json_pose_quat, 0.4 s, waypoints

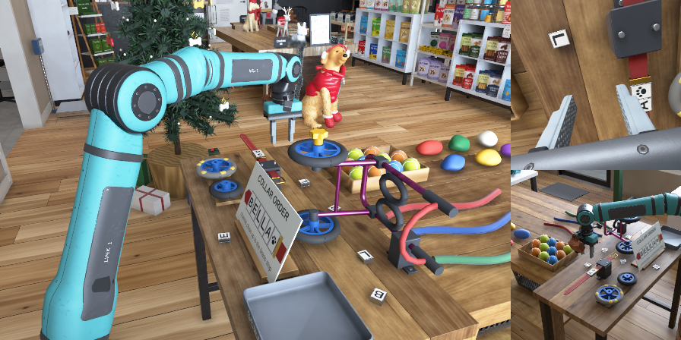R 606 570 143, -1 0 -100, -98 -20 1, 48. Camera 378 -570 598, 11 89 -44, 99 -13 -1
{"arm": {"position": [0.606, 0.570, 0.143], "rotation": [0.001, 0.774, -0.633, -0.003], "gripper": 0.048}}

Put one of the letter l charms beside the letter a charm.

{"arm": {"position": [0.669, 0.516, 0.055], "rotation": [-0.001, 0.782, -0.623, -0.001]}}
